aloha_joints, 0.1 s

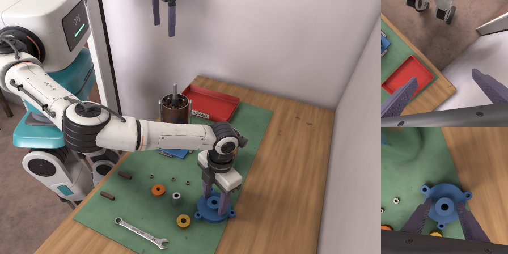R joints 81 43 -97 57 -89 76 -20, 575 -386 38, 0 0 -100, 56 -83 0, 60. L joints 135 57 -116 112 -64 94 -100, 392 274 302, 0 0 -100, -50 87 0, 128. Torso joints 385. Base. Camera 484 -860 737, 2 76 -65, 100 -1 2
[2.354, 0.994, -2.028, 1.948, -1.114, 1.633, -1.751, 1.00, 1.416, 0.747, -1.689, 0.991, -1.546, 1.322, -0.346, 0.47, 0.385, 0.000, 0.000, 0.000]

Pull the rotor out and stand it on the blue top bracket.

[2.355, 0.995, -2.027, 1.948, -1.114, 1.634, -1.751, 1.00, 1.457, 0.769, -1.683, 1.033, -1.546, 1.365, -0.318, 0.45, 0.385, 0.000, 0.000, 0.000]
